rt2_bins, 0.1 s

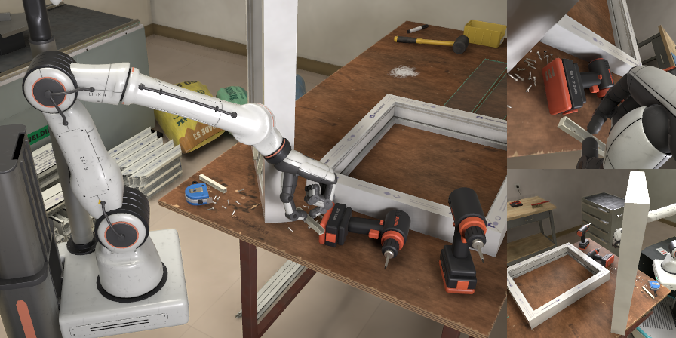R 490 -41 113, 1 -27 -96, 98 20 -5, 0, tips 24 50 155, 26 79 157, 9 64 89, -15 61 79, -31 59 72. Camera 153 -1142 975, 15 83 -53, 98 -19 -1

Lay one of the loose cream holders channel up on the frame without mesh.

0 143 129 136 132 122 136 254 128 128 128 128 128 128 128 128 128 128 128 128 128 128 128
